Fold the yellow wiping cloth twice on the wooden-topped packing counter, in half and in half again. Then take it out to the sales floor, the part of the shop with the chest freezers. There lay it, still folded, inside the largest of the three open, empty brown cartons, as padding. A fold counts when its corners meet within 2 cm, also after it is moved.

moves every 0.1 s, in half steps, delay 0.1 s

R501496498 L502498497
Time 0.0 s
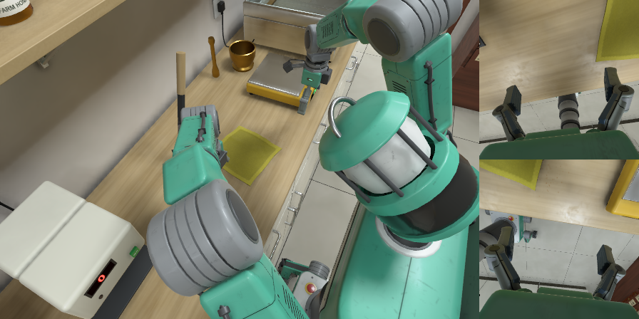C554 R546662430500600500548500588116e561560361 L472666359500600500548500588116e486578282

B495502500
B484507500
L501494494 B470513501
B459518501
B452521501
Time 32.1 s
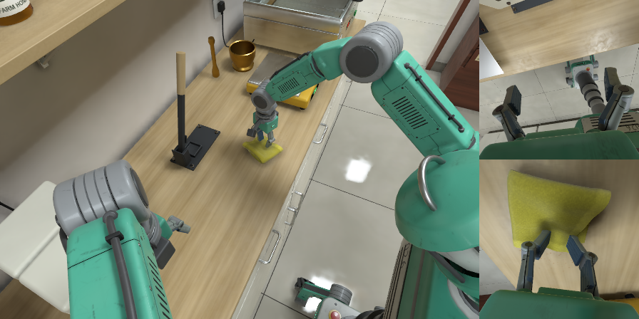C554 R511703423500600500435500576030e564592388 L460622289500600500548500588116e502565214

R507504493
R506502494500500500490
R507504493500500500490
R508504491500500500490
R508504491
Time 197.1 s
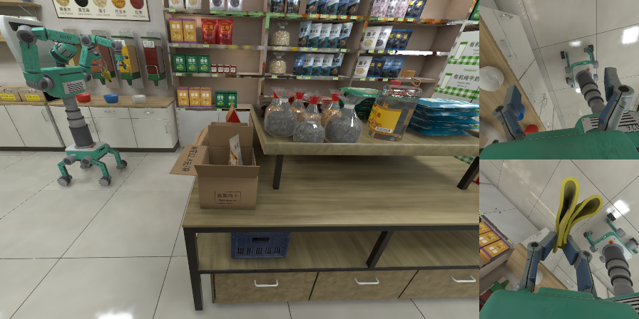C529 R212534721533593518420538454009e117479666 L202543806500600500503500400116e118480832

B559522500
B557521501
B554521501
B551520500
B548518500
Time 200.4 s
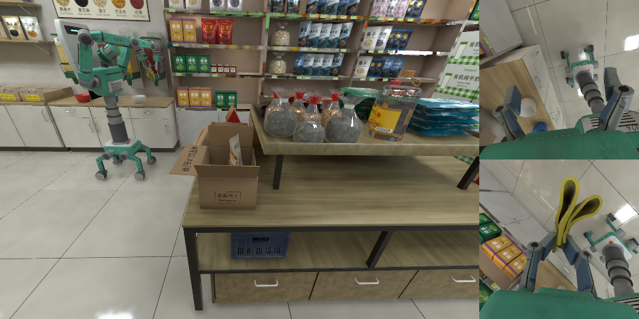C529 R291535752533593519420538454009e200479699 L282543838500600500503500400116e201480865

B535506500
B539507501
B544508501
B548509501
B551509501
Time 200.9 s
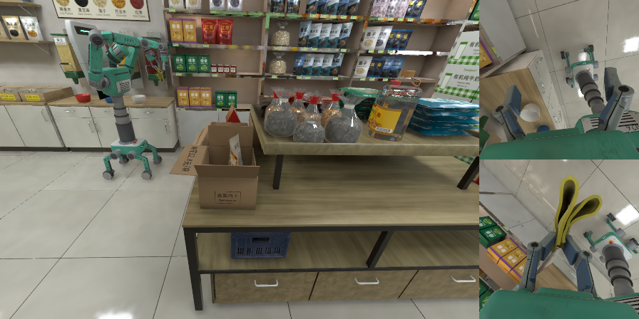C529 R311534757533593519420538454009e220479703 L301543842500600500503500400116e220480869

B554510501
B558510501
B562511501
B564511501
B567512501
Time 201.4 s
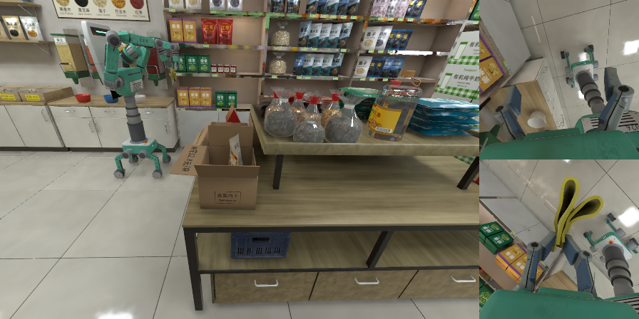C529 R341534764533593519420538453009e250479710 L330542849500600500504500400116e250480876

B568512501
B570513501
B571513501
B574513501
B574513501
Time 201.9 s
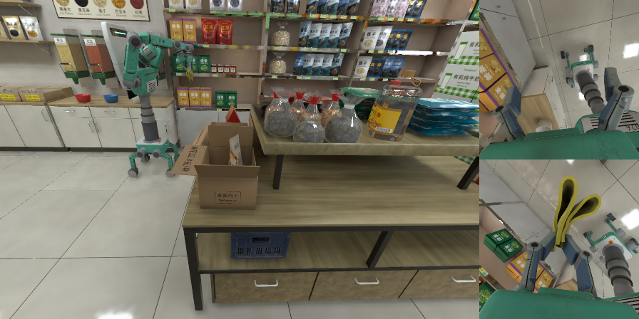C529 R378534772533593519420538453009e287479718 L367542858500600500504500400116e286480884

B575514501
B574514501
B574513502
B574513502
B573513501
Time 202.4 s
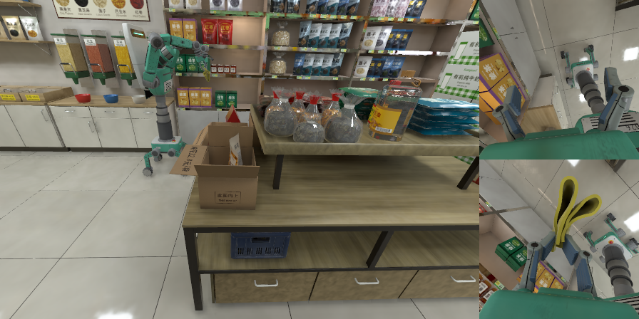C529 R418534782533593519420538453009e327479727 L407543867500600500505500400116e326480893

B573513501
B571513501
B569513501
B566512501
B565511501
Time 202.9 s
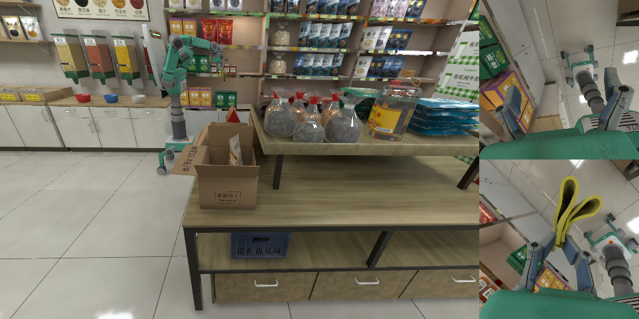C529 R456535791532593519420538452009e366479736 L445543876500600500505500400116e364479902

B562511501
B558511501
B555510501
B552509501
B548509501
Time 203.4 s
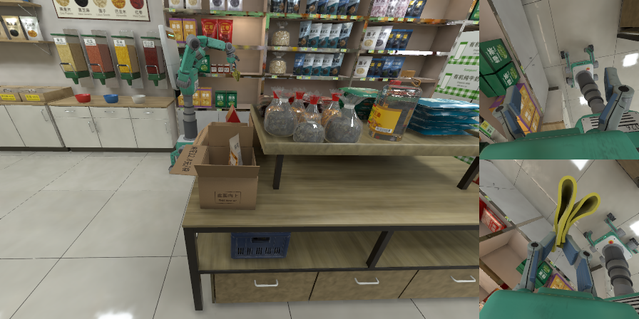C529 R489535800532593519421538452009e399479744 L477543885500600500505500400116e396479910

B544508501
B540507501
B536506500
B532506500
B527505501
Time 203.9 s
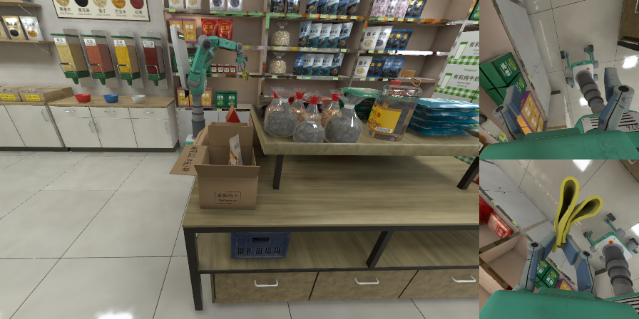C529 R512535805532593519421538452009e422479749 L500543890500600500506500400116e419479915

B522504501
B517503500
B513502500
B508501500
hold
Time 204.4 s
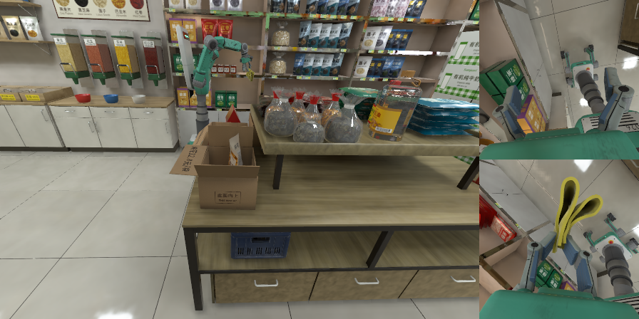C529 R523534808532593519421538452009e433479752 L511543893500600500506500400116e430479918

B502500500
B505500500
B510500500
B515500500
B519500500
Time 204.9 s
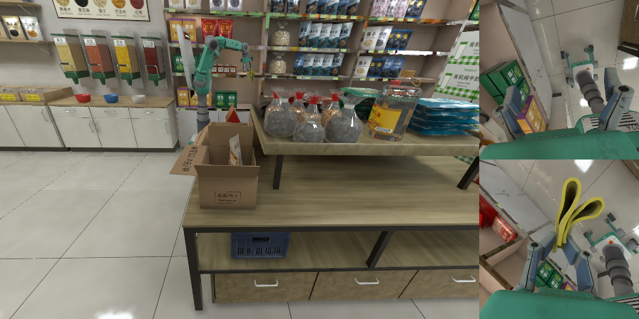C529 R525534808533592519421538452009e436479752 L513542893500600500506500400116e433480918

B522501499
B526500499
B530500500
B534500500
B537500499
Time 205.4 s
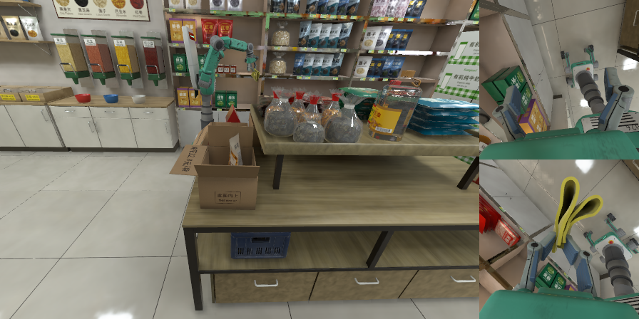C529 R538534809533593519421538452009e449479753 L526542894500600500506500400116e446480919

B541500499
B545500499
B548500499
B551500500
B553500500
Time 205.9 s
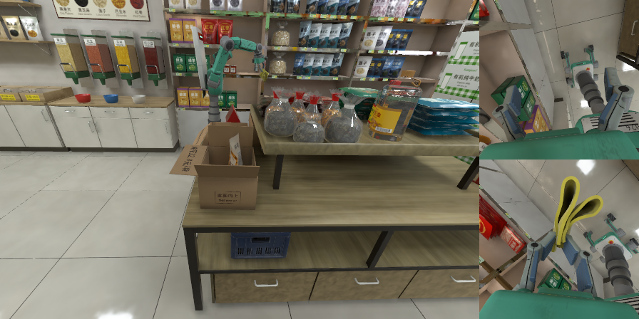C529 R561534810533593519421538452009e471479754 L549543895500600500505500400116e468480920

B557500499
B559500499
B562500499
B564500499
B566500499
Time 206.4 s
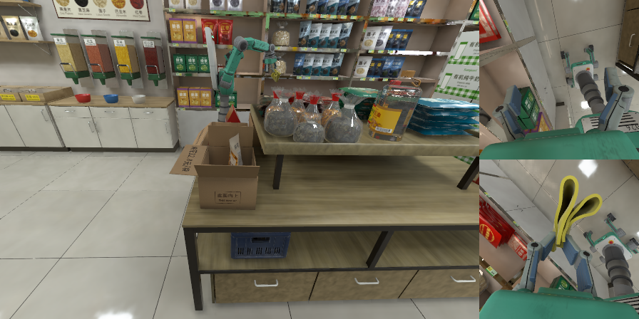C529 R592535811533593519421538452009e502479756 L581543896500600500505500400116e499480921

B568500499
B571500499
B572500499
B573500499
B574499498
